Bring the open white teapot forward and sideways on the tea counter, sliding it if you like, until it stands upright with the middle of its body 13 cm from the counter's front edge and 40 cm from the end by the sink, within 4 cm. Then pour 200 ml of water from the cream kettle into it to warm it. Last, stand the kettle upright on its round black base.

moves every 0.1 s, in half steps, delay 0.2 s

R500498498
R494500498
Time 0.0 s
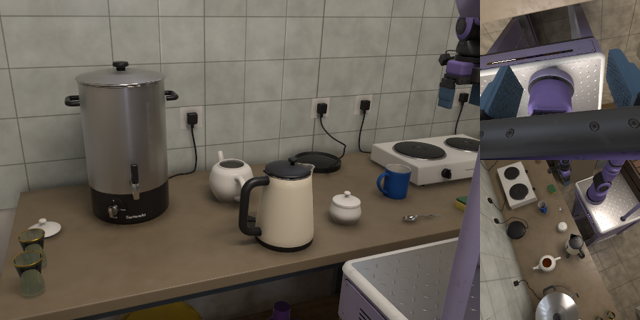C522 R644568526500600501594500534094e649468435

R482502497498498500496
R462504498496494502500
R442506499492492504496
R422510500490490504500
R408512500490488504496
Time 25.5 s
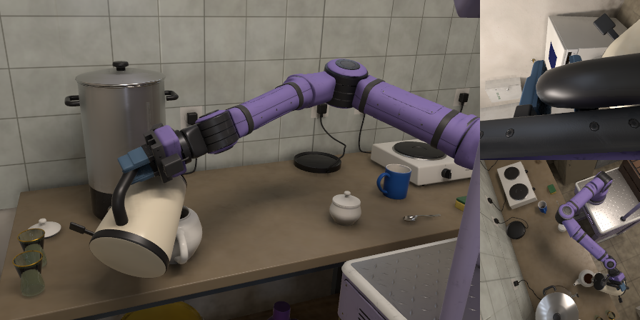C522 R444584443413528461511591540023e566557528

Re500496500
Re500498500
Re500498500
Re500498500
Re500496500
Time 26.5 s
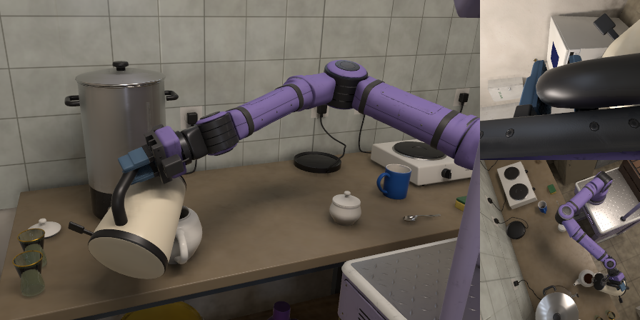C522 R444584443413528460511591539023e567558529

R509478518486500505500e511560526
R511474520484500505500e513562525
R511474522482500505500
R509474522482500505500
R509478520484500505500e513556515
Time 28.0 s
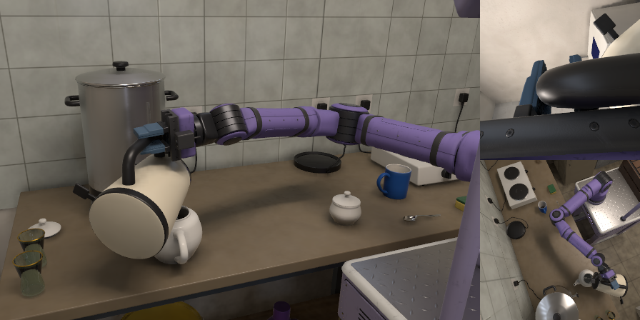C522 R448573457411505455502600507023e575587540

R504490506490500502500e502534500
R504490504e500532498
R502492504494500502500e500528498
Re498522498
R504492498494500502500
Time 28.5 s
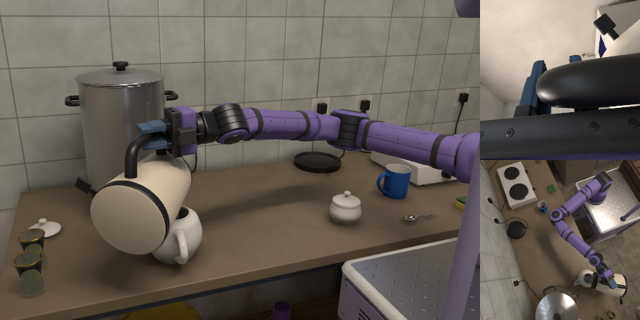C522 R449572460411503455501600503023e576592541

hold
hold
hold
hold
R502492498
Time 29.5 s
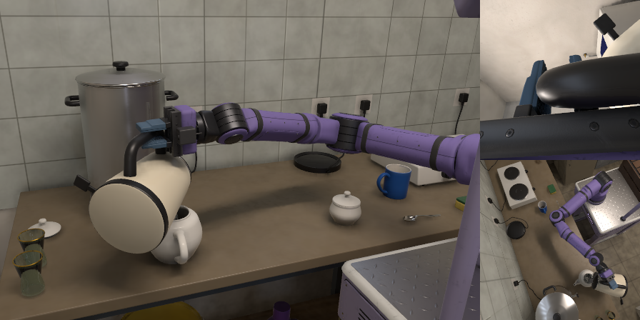C522 R448572459411502455501600502023e576593540

hold
hold
hold
hold
hold
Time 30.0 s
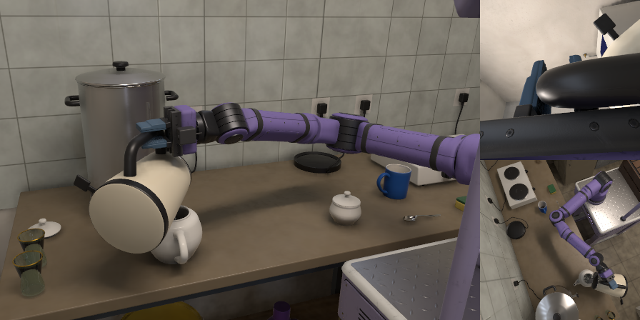C522 R448572459411502455501600502023e576593540

hold
hold
hold
hold
hold
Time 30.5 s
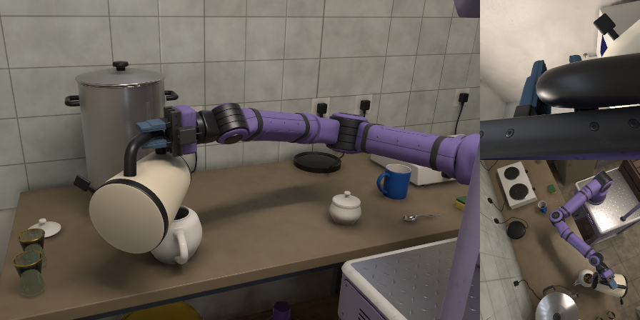C522 R448572459411502455501600502023e576593540

hold
hold
hold
hold
R502496494498500500500
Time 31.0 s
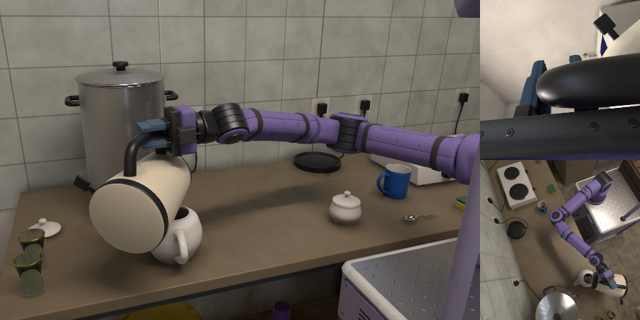C522 R448572459411502455501600502023e576593540

R500498490502500500500
R499502482506500500500
R497506476510500498500
R495512468514500495500
R494516464518500495500
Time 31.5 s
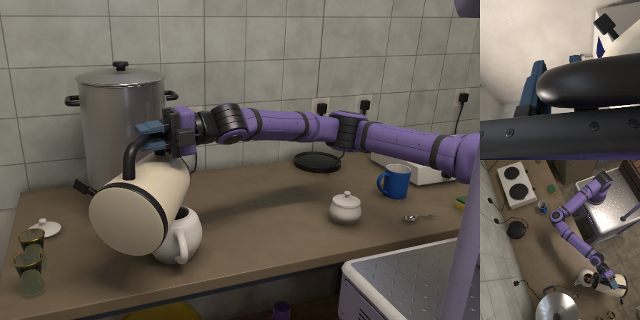C522 R448573457411505455502600508023e574590539

R494518462520500495500
R494518462520500495500
R492518464520500495500
R493518468518500495500e481450477
R497512476514500497500e485456481
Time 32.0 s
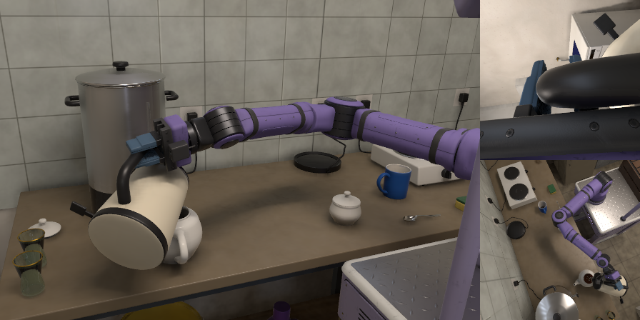C522 R445580448411519458508596528023e568578534

R499508482512500497500e489470484
R500504490508500498500e492482490
R502498494e496490494
R504496498502500500500e498498498
Re500498498
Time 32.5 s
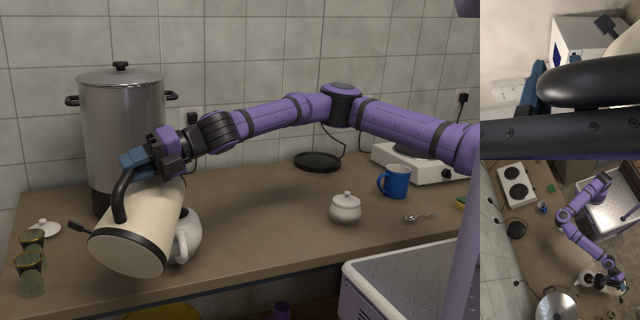C522 R443584443412527461511592539023e565571531

hold
R502492498
hold
hold
R504494500502500500500
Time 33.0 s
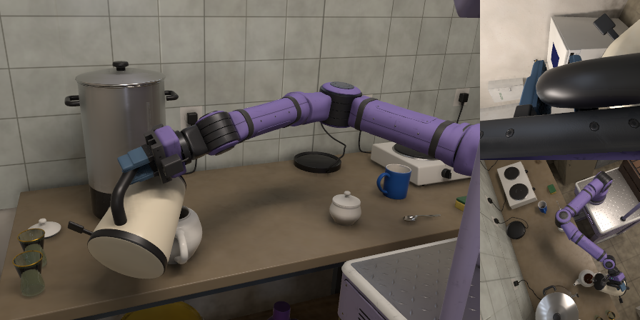C522 R443584443412527461511591539023e565571531

hold
R504492498
hold
hold
R504496496502500500500
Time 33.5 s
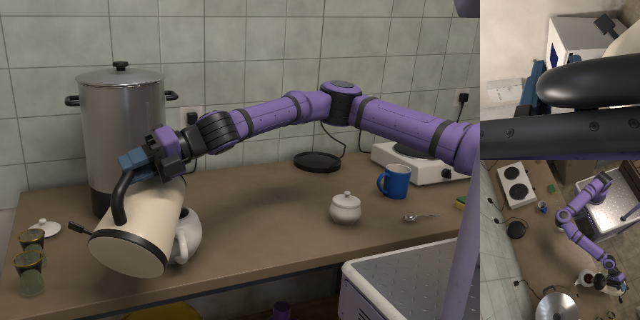C522 R443584443412528461511591540023e565570530

R502498494504500500500
R502500490506500498500
R499502488510500498500
R499504482514500497500
R499506478516500497500
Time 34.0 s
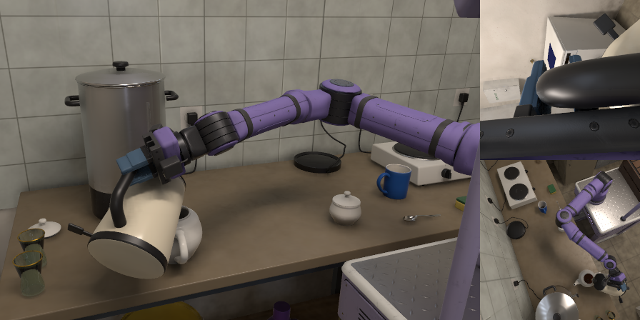C522 R443585441413531462512589544023e564567528

R499508472518498495500
R497510470522500493500
R495510468526500493500
R494508464528500495500
R496502466530500495500
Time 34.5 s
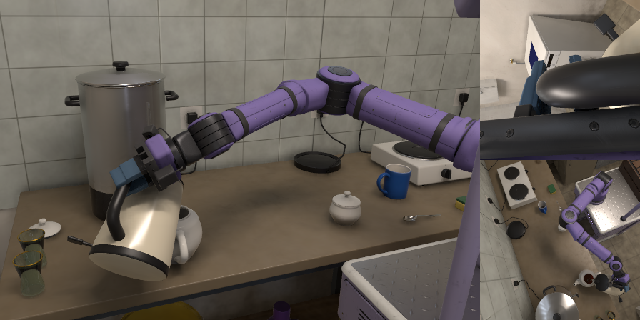C522 R441589435415541468516579559023e559556519

R499494470530500493500
R501484480530500493500
R504478490532500493500
R510472504532500493500
R517466515532502493500
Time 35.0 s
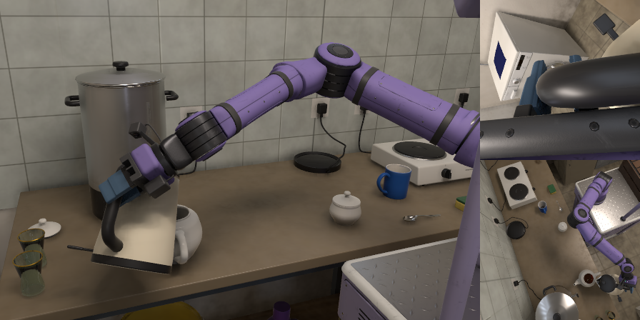C522 R440589428418554481521560577023e555540505

R524466533532502493500
R528464545532502493500
R535468562530504493500e536450504
R541472572528506493500e541454514
R548482580526506493500
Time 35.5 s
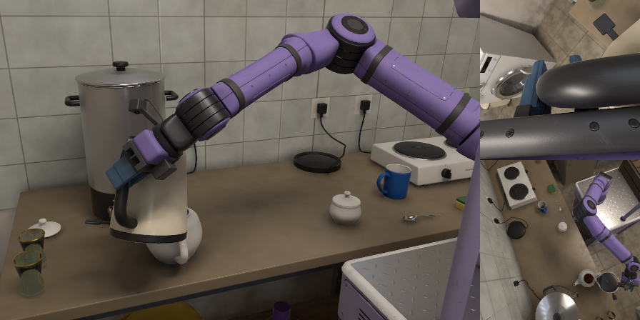C522 R445582435422563498527536589023e562525502

R550488584526506493500
R552496588524506493500
R554502590520506493500
R554506590518506493500e549476530
R554508588516506495500
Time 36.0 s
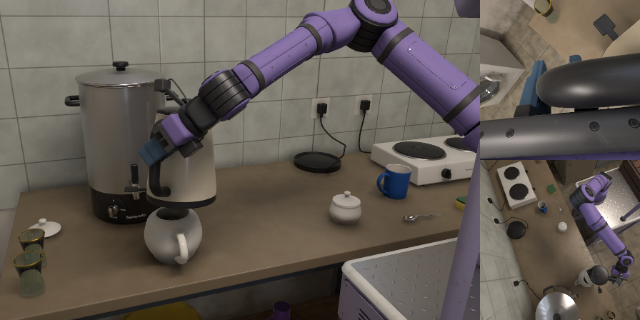C522 R457580458426566514533518593023e576515509

R554510588514506495500
R554510590512508495500
R554508586512506495500
R552508584510506496500
R552508584508506496500e551490528
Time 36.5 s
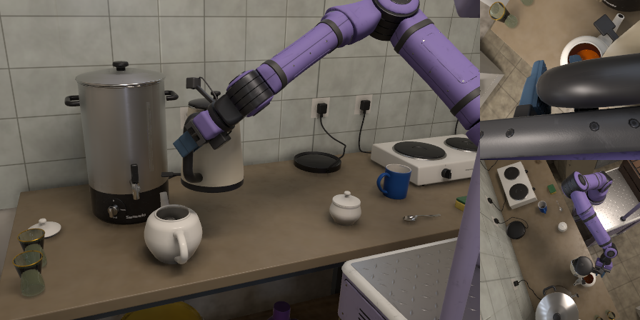C522 R471584482429566523539510591023e591510519

R552508584508506496500
R554508586508506498500
R554508584508506498500
R554510586510506496500
R552510584510506494500
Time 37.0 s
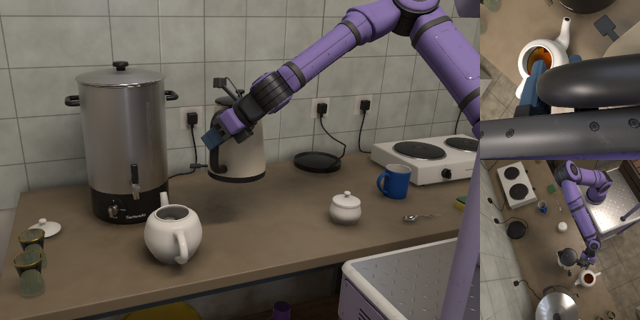C522 R484588505430566527544509590023e607509528

R554510584510504494500
R554512582510504496500
R554512584510506496500
R552512582508506496500
R554512582506506496500
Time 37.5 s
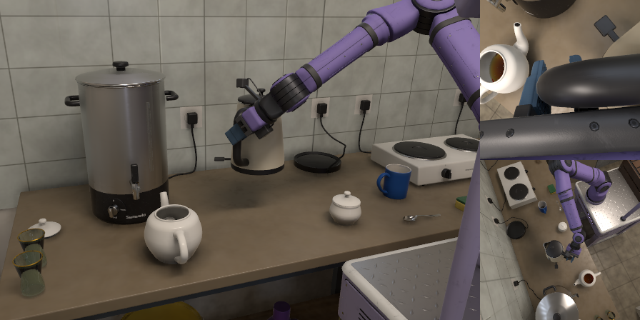C522 R498593528433567532548506588023e621509534

R554512582
R554512582508504498500
R552512580508506498500
R549510576
R549508574508504496500
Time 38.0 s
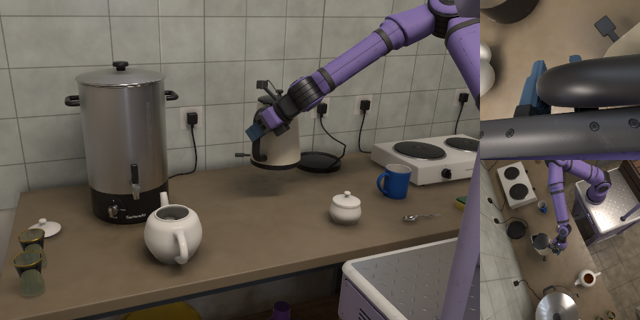C522 R512598551434567535551505586023e636513540

R547508572508504496500
R545508566506504496500
R543508564506504496500
R541506562
R541506558508502496500
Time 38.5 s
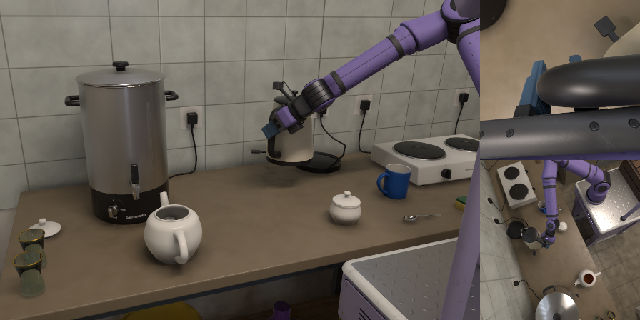C522 R525602571435567537554506584023e646516542

R539504556508502496500
R541504556506504496500e512498497
R539502554e506494496
R539502554508502496500e502492494
R539502554
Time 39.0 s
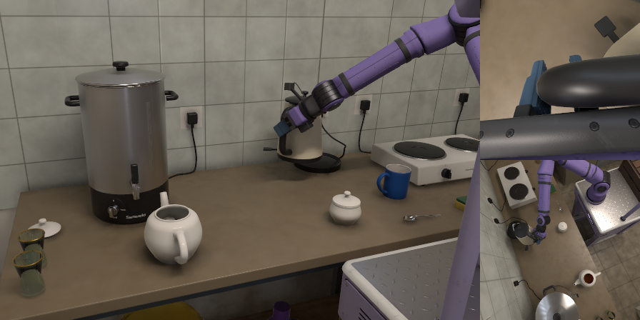C522 R535606587436567538556506583023e652517543

R539502554508502494500
R539502554
R536502552508502496500
R536504552
R532506545506502496500
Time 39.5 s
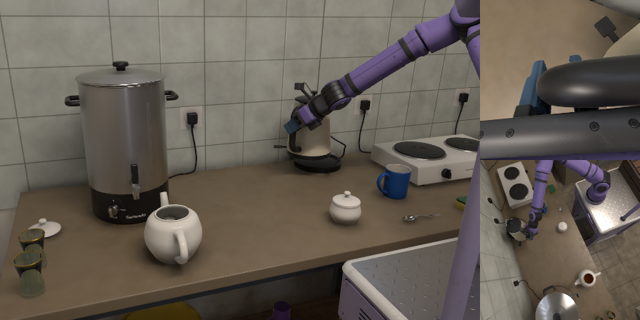C522 R545608603437567539557505582023e652516542

R528508539
R524508533
R521510527
R515508519
R513508513
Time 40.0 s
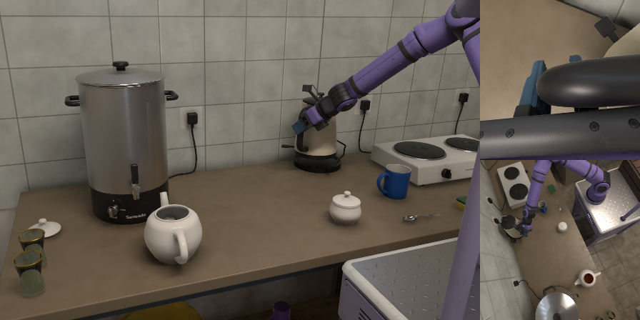C522 R553613614437566540557506582023e649517543

R506506506
R504504502
R502500500
R502498500
hold
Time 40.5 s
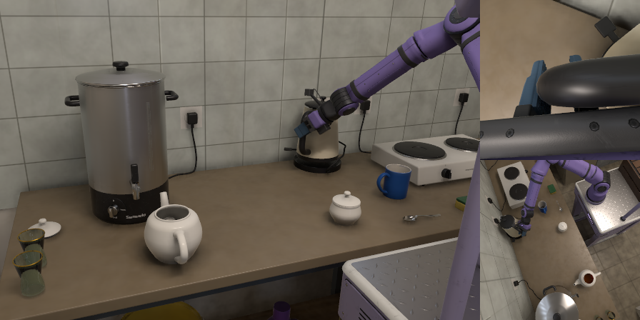C522 R555617616437566540558505582023e651520545

hold
hold
hold
hold
R500492500
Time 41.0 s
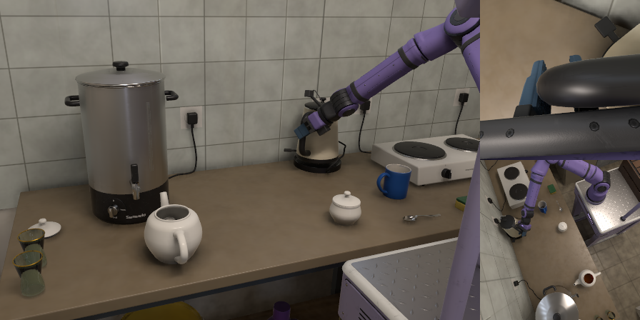C522 R555617617437566540558505582023e651521546

hold
hold
hold
R502492502
R504494506
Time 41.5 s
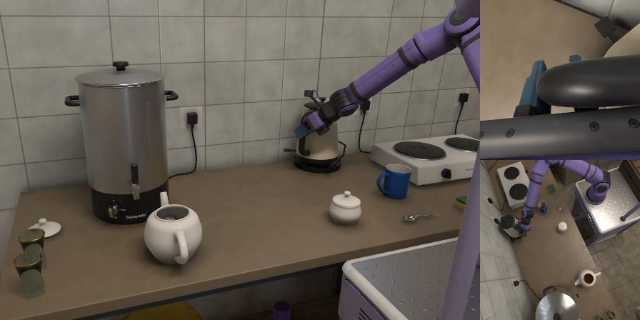C522 R555617617437567540558505582023e651521546

R506498508
R506498506
R506498504
R506498506
R506500506
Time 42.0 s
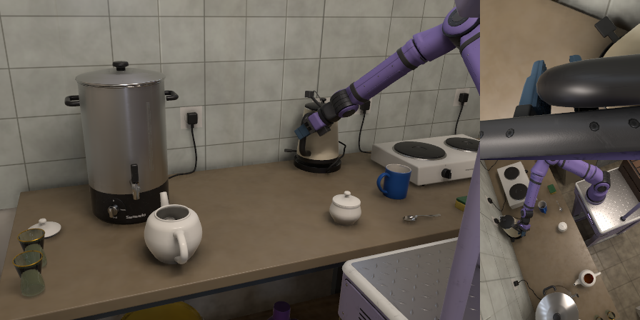C522 R555618618437566540558505582023e650521546

R502500502
R502502500
R502502498
R502502498
R502502498
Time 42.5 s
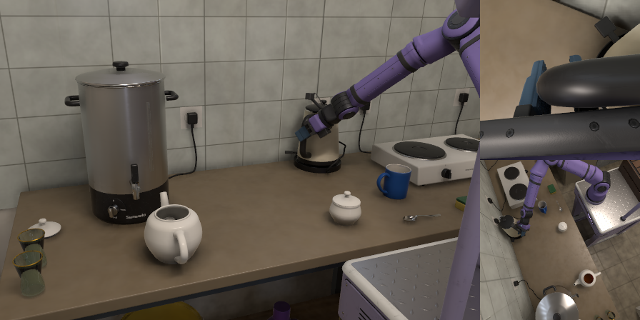C522 R556621619437567540558505582023e652524548

R500502498
R500504500
R502506500
R502506498
R500494496504500496500
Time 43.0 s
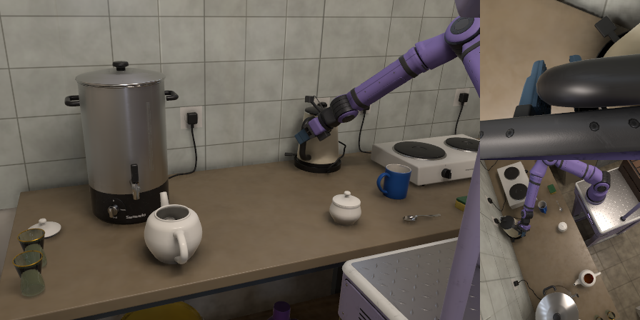C522 R556623619437566541558504581023e656529550

hold
hold
hold
hold
hold
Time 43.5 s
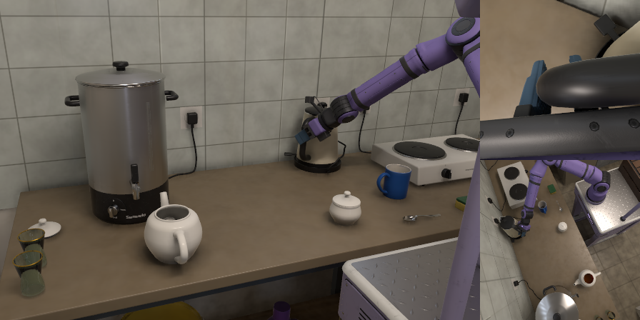C522 R556623619438566541558504581023e655529550

R502494498502498498500
R502496498
R500498498
R500506500498500500510
R500508500
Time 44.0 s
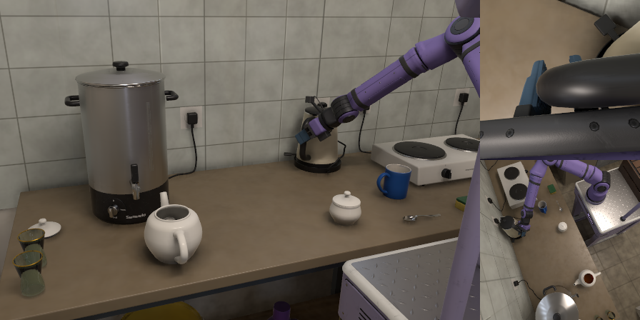C522 R556623619437566540557504582023e655528550

R500508498500502500520
R502502496
R506498496
R512486489
R523474483
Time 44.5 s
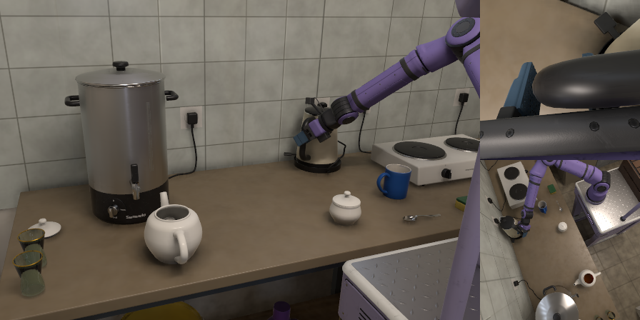C522 R556624619437566540558505581047e656530551

R533464476
R537454474
R541444472
R541434470
R541430472
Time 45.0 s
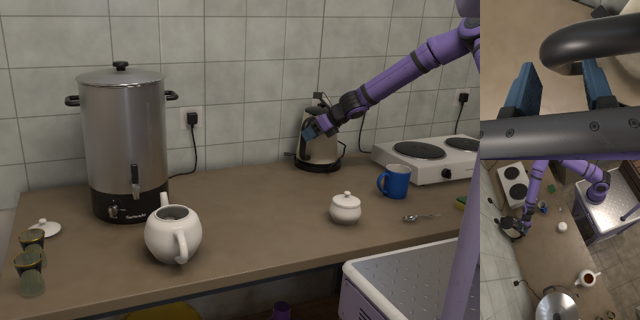C522 R564616614437566540558505581047e663518543

R537428472e469410427
R527442479e473434441
R517462485e482460463
R510484494e491482482
Re496494494
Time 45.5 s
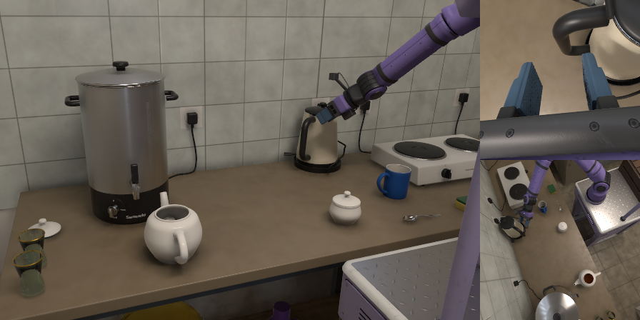C522 R573599608437566541558505581047e658499527

Re498500500
Re498500502
Re500500500
Re500500500
R500498496e502502502
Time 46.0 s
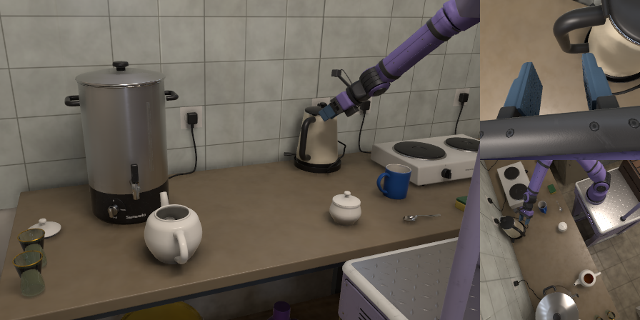C522 R574598608437566540558505581047e658499527

Re502502502
R500500496
hold
hold
hold
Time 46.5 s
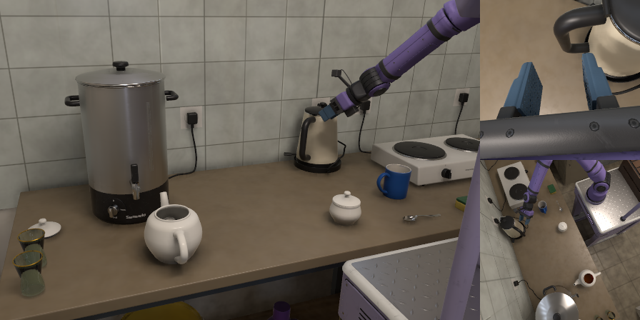C522 R574598607437566540558505582047e658499527

hold
hold
hold
hold
hold
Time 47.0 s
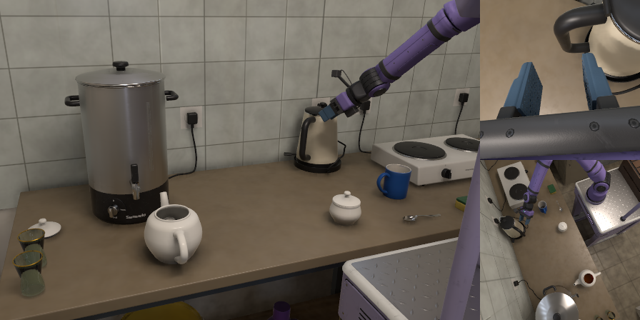C522 R574598607437566540558505582047e658499527

hold
hold
hold
hold
hold
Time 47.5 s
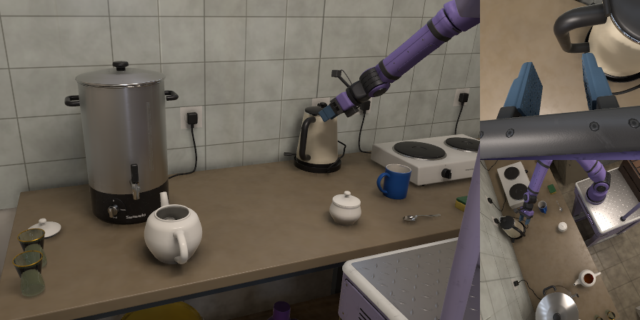C522 R574598607437566540558505582047e658499527

hold
hold
hold
hold
hold
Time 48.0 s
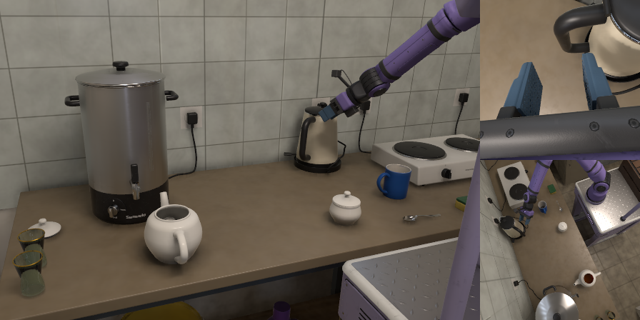C522 R574598607437566540558505582047e658499527

done
